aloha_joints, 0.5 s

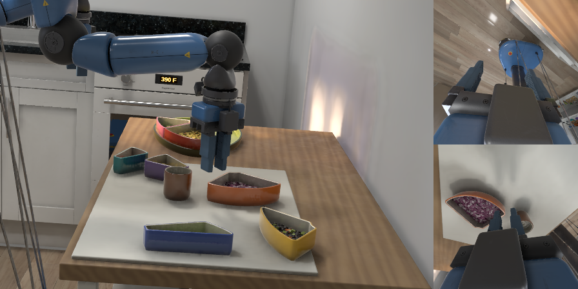R joints 38 6 93 1 -99 42, 394 -456 92, 0 1 -100, -98 -18 0, 22. L joints 5 -20 130 0 -110 -5, 300 235 155, 0 0 -100, 0 -100 0, 94. Torso joints 845. Base. Camera -208 -1668 505, 43 86 -27, 90 -43 8
[0.087, -0.352, 2.269, 0.000, -1.917, -0.087, 1.00, 0.658, 0.111, 1.616, 0.010, -1.735, 0.731, 0.24, 0.845, 0.000, 0.000, 0.000]

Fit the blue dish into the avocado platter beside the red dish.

[0.086, -0.351, 2.269, -0.001, -1.918, -0.086, 1.00, 0.922, 0.241, 1.445, 0.001, -1.693, 0.336, 0.24, 0.845, 0.000, 0.000, 0.000]
